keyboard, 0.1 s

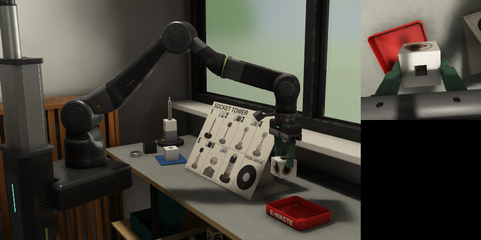R 304 405 1279, -1 100 0, -31 -1 95, 56. Base. Camera 575, -1 21 98, 100 2 0

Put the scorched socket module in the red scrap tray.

> d11 f14 s12 x10
